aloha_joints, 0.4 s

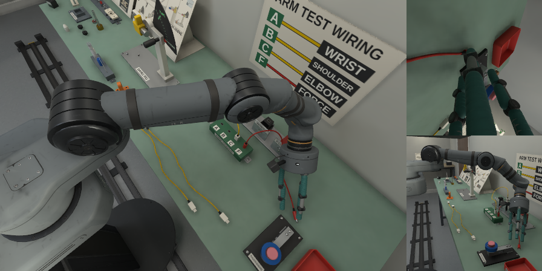R joints -3 29 88 43 -72 81 -46, 523 -379 46, -43 -56 -71, 48 -81 35, 50. Torso joints 810. Base. Camera 231 -270 706, 33 36 -87, 75 -67 1
[-0.044, 0.513, 1.537, 0.758, -1.249, 1.408, -0.797, 0.39, 0.810, 0.000, 0.000, 0.000]

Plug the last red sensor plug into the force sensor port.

[0.167, 0.262, 1.698, 0.503, -1.248, 1.526, -0.883, 0.18, 0.810, 0.000, 0.000, 0.000]
